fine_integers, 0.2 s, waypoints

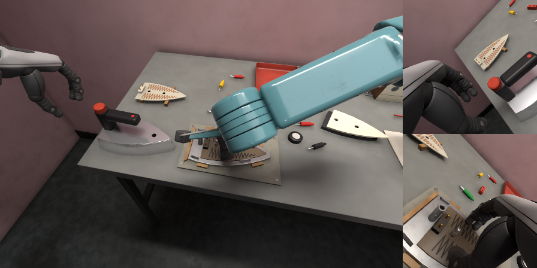R 480 -95 831, 1 0 -100, 96 -29 0, 63, tips 15 10 125, 24 88 126, 6 88 125. L 546 244 937, 0 0 -100, -94 35 0, 38, tips 15 -20 125, 24 -73 126, 7 -74 126. Base. Camera 212 -8 1205, 63 -7 -77, -10 -99 0
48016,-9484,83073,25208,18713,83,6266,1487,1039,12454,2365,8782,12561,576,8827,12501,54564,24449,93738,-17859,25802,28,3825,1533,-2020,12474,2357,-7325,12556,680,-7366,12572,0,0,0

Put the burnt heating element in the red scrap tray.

47998,-9583,83074,25228,18722,42,4793,1686,3731,12055,2265,7391,12531,576,7776,12396,54585,24421,93739,-17859,25804,32,3829,1545,-1977,12474,2405,-7318,12556,754,-7371,12569,-11,-10,0
